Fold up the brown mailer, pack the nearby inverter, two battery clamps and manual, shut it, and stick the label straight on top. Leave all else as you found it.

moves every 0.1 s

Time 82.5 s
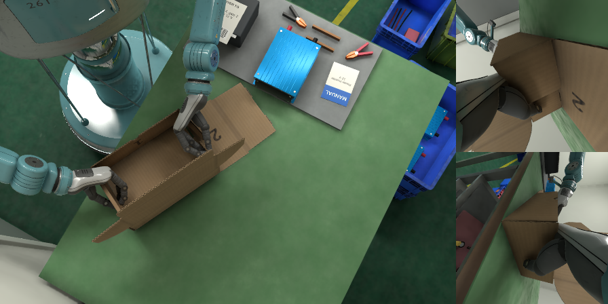C578 R432844292542573446582494556005t513535623i521555623m505555625e332783328 L486837322551538422584501555000t517463625i522450626m504449624e493798440

R500509501t506529487i499485494m500488495 L501506497500492499500t500501500i500499500m500499500
R500507500i499485493 L501506497500490499500
R501505499t506530486i499484493m501488494 L501505498500490499500t501501500i500498500m500498500
R501503499 L501499499500493499500t501502500i500498500m500497500
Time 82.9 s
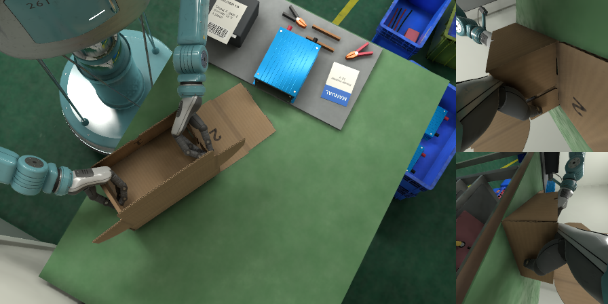C578 R432844292542573446582495557004t513535623i517553623m505554625e332783328 L486837321560538430576500565002t517465625i522448626m504447624e481803440

R502501498 L501491500t500504499i500495500m500495500
R502500498m500488494 L498479504499499502500t499509500i500487500m500489501
L494470511500498506500t499513500i499484500m500485501
L496470514501497511500t499515500i499482500m500484501
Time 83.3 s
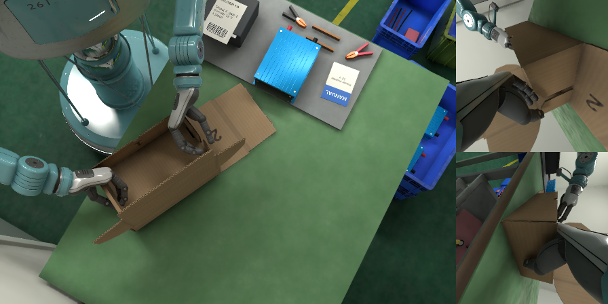C578 R433843292543572445582495557004t513535623i517553623m505554625e332783328 L485828325560542432574504568027t516476625i521434626m504433625e479802443

L502476513501496515500t499509499m500489500
L511485512501495517500m500494500
L517491511501495517500
L520496510501495517500
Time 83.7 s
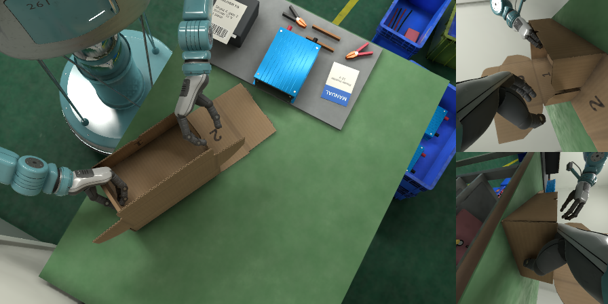C578 R433843292543572445582495557004t513535623i517553623m505554625e332783328 L490822330552557437566521573042t515482624i521425626m504425625e484800448

L522500509501496518500
L523502508501496518500
R500502499 L524503508502495517500t500499500
R498502490 L524504508502495517500
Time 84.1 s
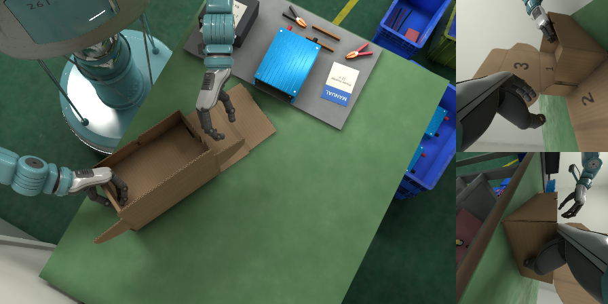C578 R433843291543572445582494557004t513535623i517553623m505554625e332783328 L499823334539571441553535577042t515482624i521425626m504425625e494795452

R494502479498501499500 L524503508501495517500
R492503473498502499500i503484492 L524503507501495517500
R491503473499502499500 L523504507502496517500
R493503480500501497500 L523505507502496517500
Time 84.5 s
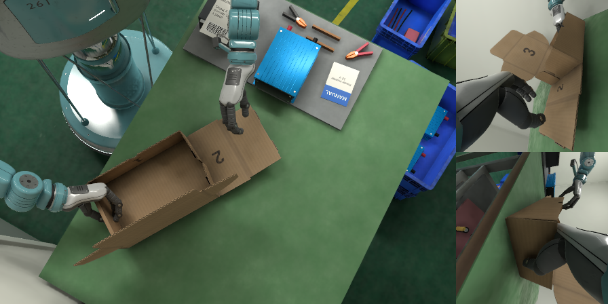C578 R430843281542572445583494555003t515535623i517553623m505553625e334782326 L509825338523580445537545581041t515481624i521425626m504425625e505787454

R496503490500500495500 L522507507501496517500
R497503496501500494500 L520510506501496517500
R497503497502500493500t503531486i503483492m500490495 L517513505502496517500
R497503497502500493500 L513518503502495516500
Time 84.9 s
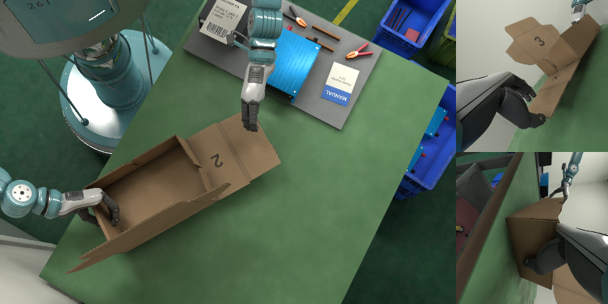C578 R429843279547571448583485554003t515535623i518554624m505553625e335785329 L516830340505585447520551584041t515481624i521425626m504425625e520774452

R497503497502500494500 L511521502502495515500
R498503498502500495500 L508523502501496512500
L504526502501498506500
L499523501501500502500
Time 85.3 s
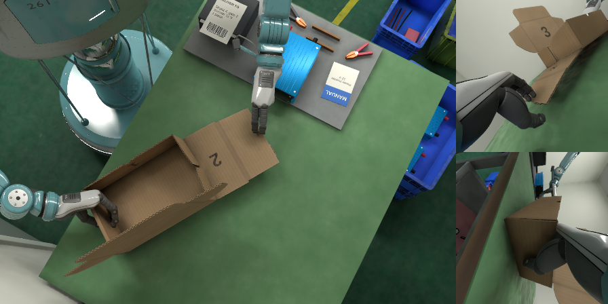C578 R429843279550570450582479553003t514535623i519554624m504553625e336787331 L518840341496585448508552585041t515481624i521425626m504425625e527767443

hold
L499503500
hold
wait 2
Rt502530486 L499500487500503500500
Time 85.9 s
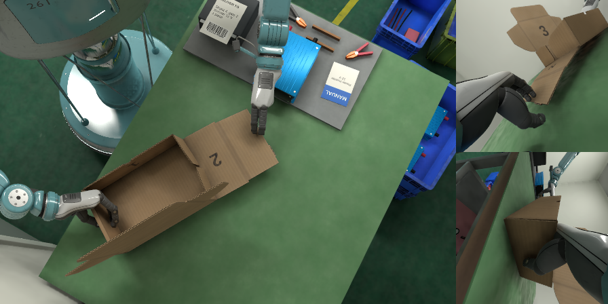C578 R429843279550570450582479553003t514535623i519554624m504553625e336787331 L518841341496586449508552585041t515481624i521424626m504425625e527768442

L499500475500505500500i501501499
L501499469500506500500
L499497471501506500500
R499503500497499501500 L494481478503504500500i500499500
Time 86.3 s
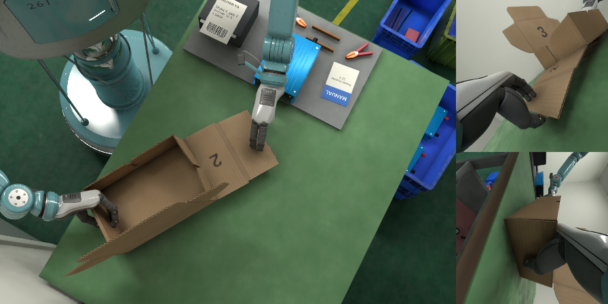C578 R429843279550571449583480552003t514535623i519554624m504553625e335787331 L518841330492586449515552584042t515483624i522426625m504425625e529767430

R501504502496498504500 L486465485504501500500
R503504504495498505500 L478459486504500500500t502498500
R505504505495499505500e500494494 L471460484503501500500t505490500i500503500m500502500
R507505506496499505500t501532485m500494497e501493492 L466464481503501500500t508479499i500508499m500505499
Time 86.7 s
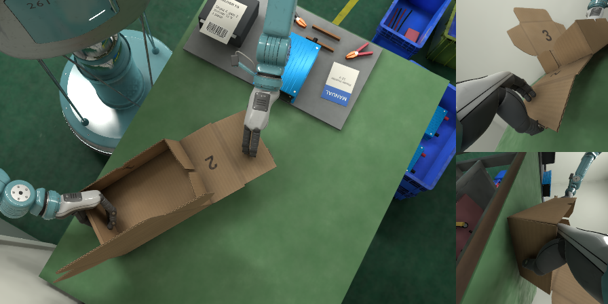C578 R428844278544570444584490554003t515533624i519552623m505550624e334784328 L512825325492588454517547587052t505492623i521425625m504425625e530765432

R508505508497498504500t504533485i501486493m500492496e503494493 L460469478504500500500t511466496i500515498m500508498
R504505505498498503500e502497496 L463474478504498500500t509464491i499518496m500510497
R501506503499498501500m501490494 L463479478504499500500t505483496i499508498m500505499
L461483477504499499500t501522505i500486503m500492502
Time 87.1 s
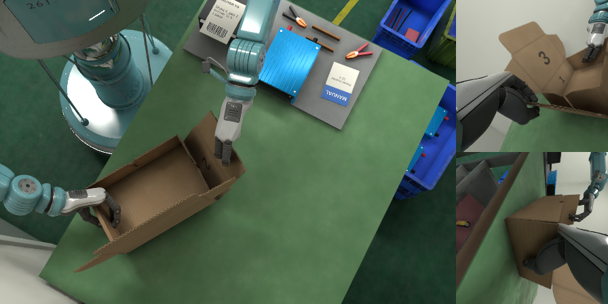C578 R430843279541571443584495554003t514534624i520552623m503552625e334781325 L496813316492591459517542589009t514461620i520442622m504431624e524776426

L460488476503499499500t502527505m500492502
L459495476503500500500t502527503
L464500480t502516500m500498500
L492493499498500500500m500501500
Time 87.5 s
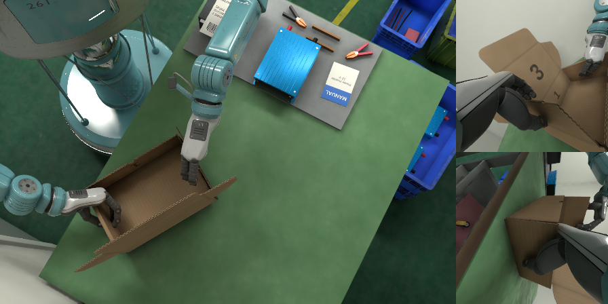C578 R430843279541571443584495554003t515534624i521552623m504552625e335781325 L479810306493593463517538591051t515491625i521425626m504424625e514785412

L522484520495500501500t502502500
L538482531493500502500t501497500
L541487532493500502500t501494500
R499506502 L541497532493500501500t500492500
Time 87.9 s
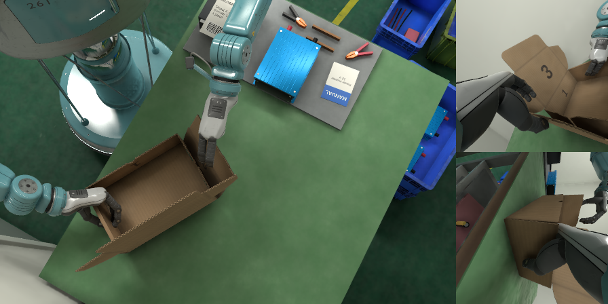C578 R430843279542571443584495555003t515534624i521552623m504552625e335781325 L492804317492589455516546587051t516492624i521425626m504425625e523777428

L541507532493500501500t500492500
Rt505531486i499485492m501489493 L541513531493500501500t499493500
L538515529494500501500t499495500
L524510518496500501500
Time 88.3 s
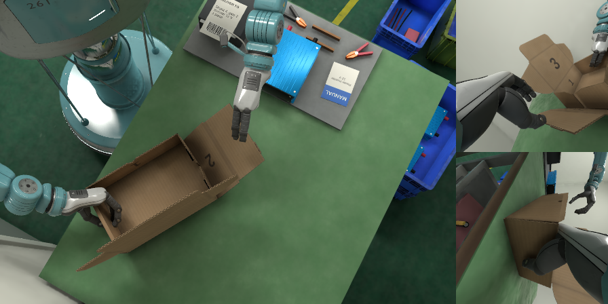C578 R430843279542571443584495555003t515534624i523552623m506552624e335781325 L509808330491583446516555582043t515483625i521425626m504425625e530762444

hold
hold
hold
R499507503499499502500 L515514510499500500500t500502500i500498500m500498500
